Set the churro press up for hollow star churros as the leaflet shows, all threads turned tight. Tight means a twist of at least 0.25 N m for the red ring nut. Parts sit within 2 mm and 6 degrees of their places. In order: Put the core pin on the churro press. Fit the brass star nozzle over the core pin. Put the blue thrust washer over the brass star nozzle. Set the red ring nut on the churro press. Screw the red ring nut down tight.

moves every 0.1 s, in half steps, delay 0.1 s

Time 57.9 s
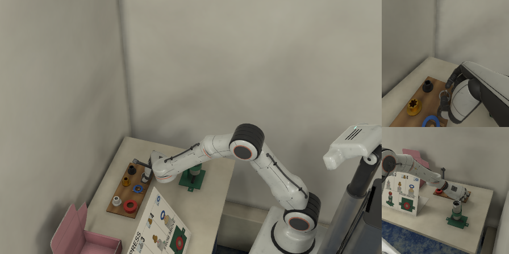C545 R457892563457590509522500598011t524544654i524591656m509562605r486557594l469556584e553766497

Ri500495500
hold
Rt500502500i500495500
Rt500503500i500495500
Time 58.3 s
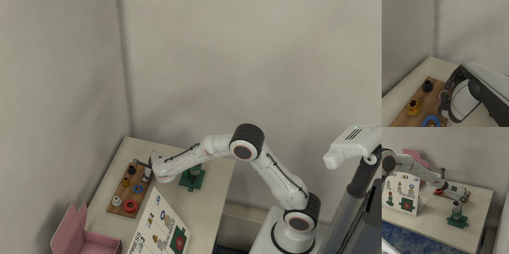C545 R457892563457590509522500598007t524546654i525587657m509562605r486557594l469556584e553766497

Ri501495500
Rt501503500i501495500
Rt501503500i501495500
Rt500503501i500495500
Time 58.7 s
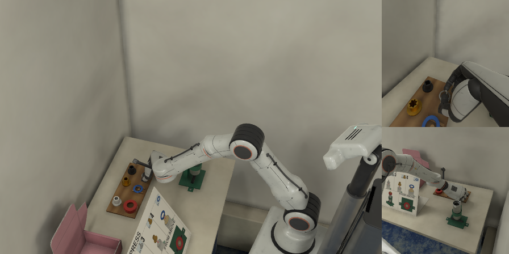C545 R457892563457590509522500598001t524549654i526581657m509562605r486557594l469556584e553766497

Rt500504501i500495500
Rt500500499i500498499
Rt501502498i501496497m500500497r500501497l501500498
Rt501503497m500499495r500500496l501501496
R501498501t501505498i501495498r500500496
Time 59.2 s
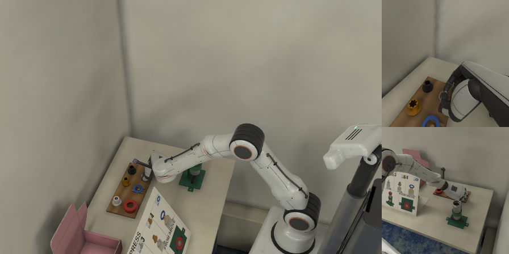C545 R457892563457590509522500598000t524550655i526578657m509562605r486557593l469556584e553766497

Rm500500495r500500496l501501496
R503496500m500500495r500500496l501501497
R503490500r500500496l501501497
R503484500m500500496r500501496l500501497
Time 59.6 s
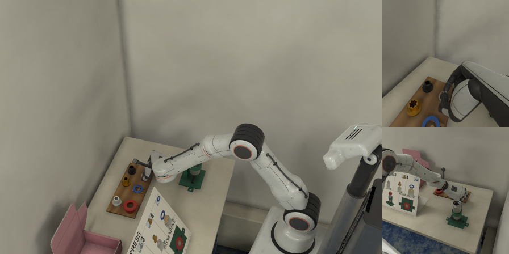C545 R457892563457590509522500598000t525551654i526578657m509561598r486557588l470557579e553766497

R503476500m500500496r500501496l500501497
R503472500
R500466500m500501496r499501496l500501497
R500466500
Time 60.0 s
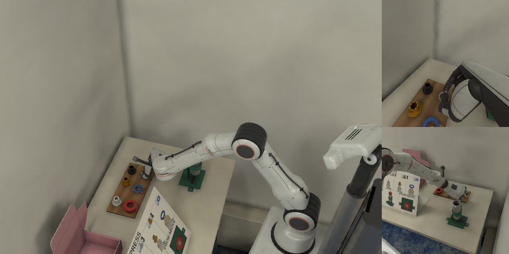C545 R457888563457590510522500598000t525551654i526578657m509561593r486558583l470558575e556764497

R503478500
R503490500m500502498r500502498l500501499
hold
hold
